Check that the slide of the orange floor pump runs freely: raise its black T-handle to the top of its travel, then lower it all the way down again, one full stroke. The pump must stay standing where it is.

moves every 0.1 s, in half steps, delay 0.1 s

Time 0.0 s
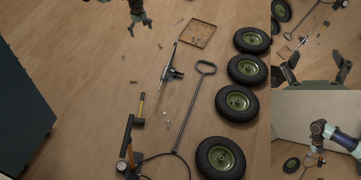C555 R500712494513599495411510454096e430674536

hold
B504500500
B514499500
B527499500
B541499500
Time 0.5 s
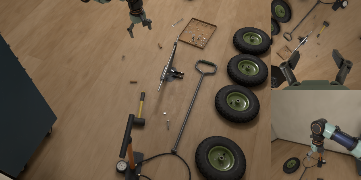C555 R498712490513599495411510454096e427674531

B552498500
B560497500
B563497500
B563498500
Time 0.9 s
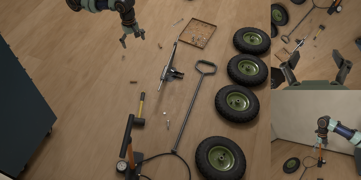C555 R487712468513599495411510454096e417674510

B560498500
B555498500
B546498500
B534499500
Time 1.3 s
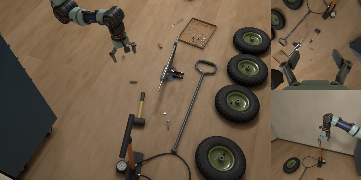C555 R477712446513599495411510454096e407674488

B520499500
hold
hold
hold
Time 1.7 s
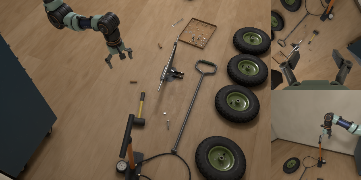C555 R475712442513599496412510454096e405674484

hold
hold
hold
R500498489498504499500
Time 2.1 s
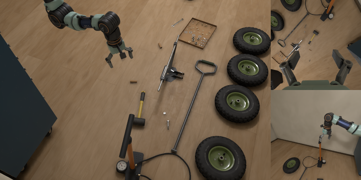C555 R475712442513599495412510454096e405674484

R501496477497508497500
R501492453496512494500
R500488434492518493500
R499484414489524489500
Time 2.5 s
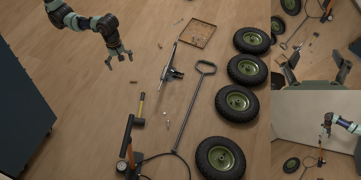C555 R475710433516598491408512462096e406673481

R499482408487528489500
R498482400488530487500
R501480399489530485500
R500480401489528485500
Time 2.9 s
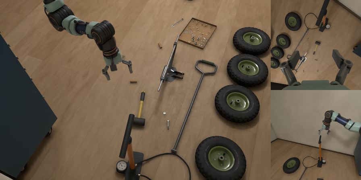C555 R475706412522595480404518481096e408671474

R501480399489528485500
R501482399489528483500
R500482401490528481500
R499480403490528481500
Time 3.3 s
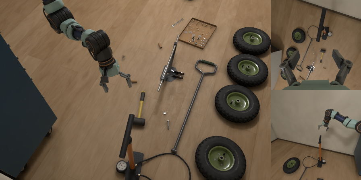C555 R475703391528591468404529499096e410667466

R500480401490526481500
R500482408490524481500
R500484423491522484500
R499488446494516489500
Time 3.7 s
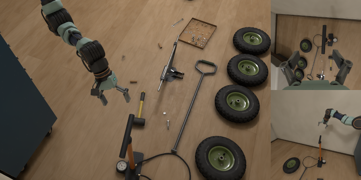C555 R475699372533585458410541513096e411662458

R500492468497508492500
R499496485
R500500496
hold
